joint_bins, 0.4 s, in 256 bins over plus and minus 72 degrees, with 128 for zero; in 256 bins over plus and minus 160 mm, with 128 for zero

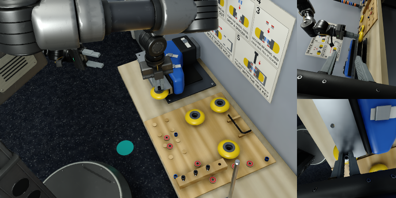R joints 74 42 -113 104 -59 -19 -74, 426 -306 829, 0 0 -100, 68 -73 0, 12. L joints 47 25 -117 83 33 25 -37, 410 -40 882, 13 -99 0, 0 0 -100, 46. Torso joints 840. Camera -185 -747 1605, 52 43 -74, 51 -85 -13

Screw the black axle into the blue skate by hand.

122 130 138 127 122 126 216 16 128 128 128 128 128 128 128 106 128
